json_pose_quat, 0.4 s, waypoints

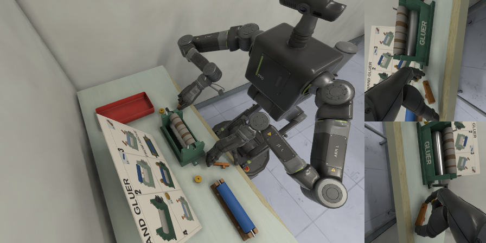R 447 -181 17, 32 -48 -82, 84 54 1, 41, tips 14 8 125, 15 83 125, 7 45 63, -10 43 56, -22 41 51. L 453 179 18, 31 48 -82, -84 54 0, 96, tips 15 12 123, 21 -106 124, 4 -106 125, -13 -107 121, -28 -102 103. Base. Camera 740 320 681, -30 -49 -82, -87 48 2
{"right": {"position": [0.447, -0.181, 0.017], "rotation": [0.268, 0.457, 0.837, -0.139], "gripper": 0.041, "thumb": [0.014, 0.008, 0.125], "index": [0.015, 0.083, 0.125], "middle": [0.007, 0.045, 0.063], "ring": [-0.010, 0.043, 0.056], "little": [-0.022, 0.041, 0.051]}, "left": {"position": [0.453, 0.179, 0.018], "rotation": [0.265, -0.460, 0.835, 0.143], "gripper": 0.096, "thumb": [0.015, 0.012, 0.123], "index": [0.021, -0.106, 0.124], "middle": [0.004, -0.106, 0.125], "ring": [-0.013, -0.107, 0.121], "little": [-0.028, -0.102, 0.103]}, "base": [0.000, 0.000, 0.000]}

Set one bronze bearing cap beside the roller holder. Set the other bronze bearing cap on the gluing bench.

{"right": {"gripper": 0.091, "thumb": [0.015, -0.009, 0.124], "index": [0.021, 0.105, 0.124], "middle": [0.004, 0.098, 0.125], "ring": [-0.014, 0.096, 0.123], "little": [-0.026, 0.081, 0.106]}, "left": {"thumb": [0.016, 0.012, 0.123], "index": [0.021, -0.106, 0.125], "middle": [0.004, -0.107, 0.125], "little": [-0.028, -0.105, 0.102]}}
